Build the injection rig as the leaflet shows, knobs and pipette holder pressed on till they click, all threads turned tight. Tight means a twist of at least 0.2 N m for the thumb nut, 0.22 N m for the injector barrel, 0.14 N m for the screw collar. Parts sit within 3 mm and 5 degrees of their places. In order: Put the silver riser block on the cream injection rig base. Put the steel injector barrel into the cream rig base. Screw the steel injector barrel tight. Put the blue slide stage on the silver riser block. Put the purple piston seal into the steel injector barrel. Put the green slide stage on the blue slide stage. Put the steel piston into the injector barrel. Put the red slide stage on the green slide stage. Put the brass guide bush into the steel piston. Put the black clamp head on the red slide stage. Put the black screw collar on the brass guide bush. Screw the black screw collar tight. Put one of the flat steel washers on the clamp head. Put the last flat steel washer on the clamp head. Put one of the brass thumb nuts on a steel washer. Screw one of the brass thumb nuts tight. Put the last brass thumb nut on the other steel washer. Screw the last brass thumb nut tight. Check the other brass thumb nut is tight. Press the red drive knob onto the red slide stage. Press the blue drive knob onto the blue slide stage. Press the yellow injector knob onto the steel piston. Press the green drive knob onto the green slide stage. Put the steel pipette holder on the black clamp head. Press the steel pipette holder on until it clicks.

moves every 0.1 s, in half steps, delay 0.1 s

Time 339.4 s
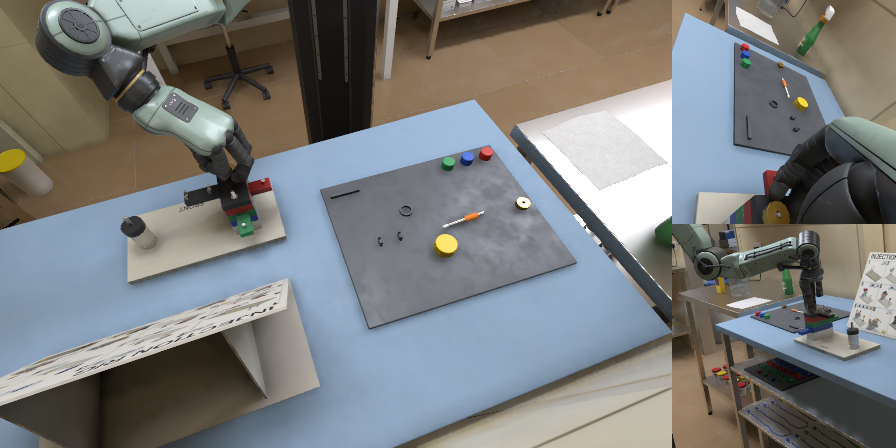C557 R448618352500600500597499476029t519532649i531580650m508580650r486549579e460568429

hold
hold
Rt500503500i500498500m500498500
Rt500506500i500495500m500495500
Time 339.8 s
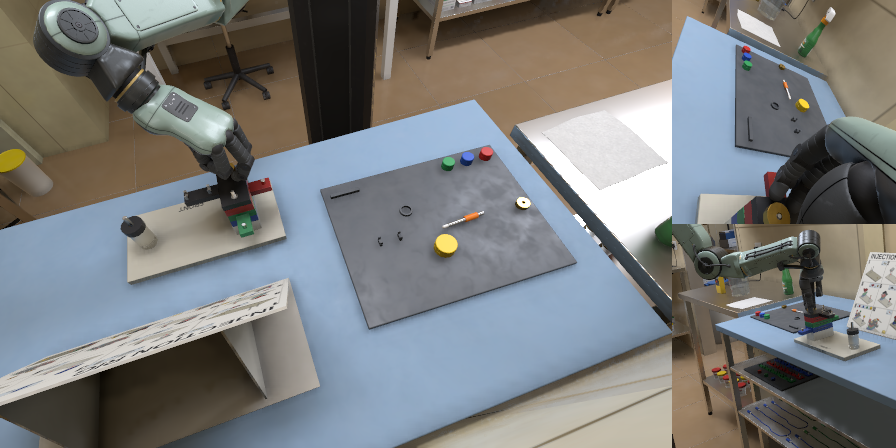C557 R448618352500600500597500475028t519532649i531580650m508580650r486549579e460568429

hold
Rt500505500i500495500m500495500
Rt500500499i500495500m500495500
Ri499500500m500495500
